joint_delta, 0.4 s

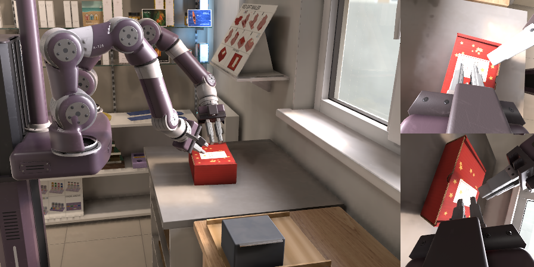R joints -16 -6 74 94 -32 -37 -79, 448 -5 114, 61 51 -61, 46 40 79, 15. L joints -1 26 44 69 53 51 -128, 508 41 121, 5 -62 -78, -100 0 -6, 18. Torso joints 690. Base. Camera 167 -1300 598, 20 93 -31, 98 -21 1

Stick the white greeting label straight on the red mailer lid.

R624435436598387519564560 L573395502571414498495557 B500500500
